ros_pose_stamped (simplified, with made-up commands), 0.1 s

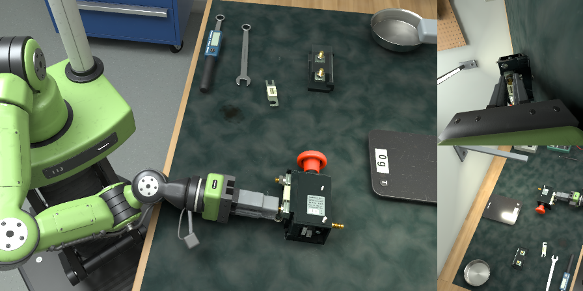R 486 258 954, 72 70 -7, -5 -5 -100, 17. Camera 739 -54 1672, -47 36 -80, 60 80 0
pose: {position: {x: 0.4865, y: 0.2580, z: 0.9537}, orientation: {x: -0.674, y: 0.286, z: -0.264, w: 0.628}}
gripper: {position: 0.0166}

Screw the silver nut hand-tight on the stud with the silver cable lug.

pose: {position: {x: 0.4869, y: 0.2577, z: 0.9534}, orientation: {x: -0.678, y: 0.285, z: -0.263, w: 0.624}}
gripper: {position: 0.0316}
